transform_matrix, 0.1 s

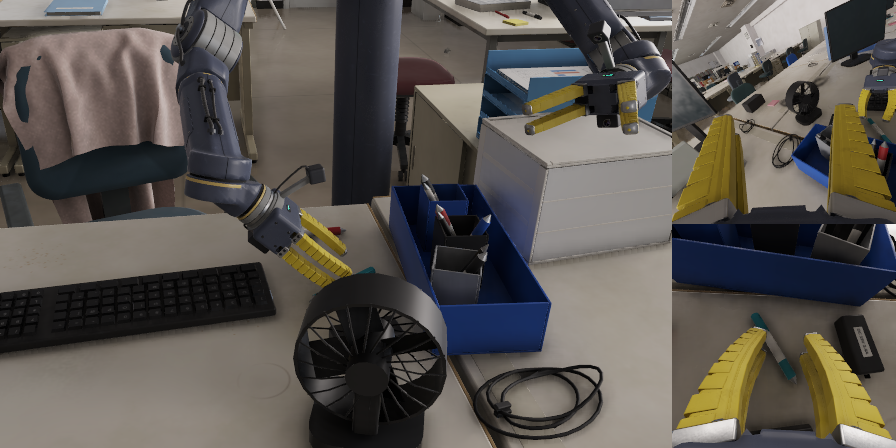R 690 -39 51, -11 73 -67, 99 15 0, 46. L 684 280 302, 79 -61 -7, -60 -75 -27, 110. Camera 1582 -21 614, -88 -2 -48, -4 100 2
right matrix: -0.102 0.989 -0.111 0.690 0.667 0.151 0.730 -0.039 0.738 0.001 -0.675 0.051; gripper: 0.046
left matrix: -0.109 -0.602 0.791 0.684 -0.253 -0.753 -0.608 0.280 0.961 -0.266 -0.070 0.302; gripper: 0.110

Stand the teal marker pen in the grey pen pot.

right matrix: -0.103 0.989 -0.108 0.690 0.667 0.149 0.730 -0.037 0.738 0.003 -0.675 0.046; gripper: 0.045
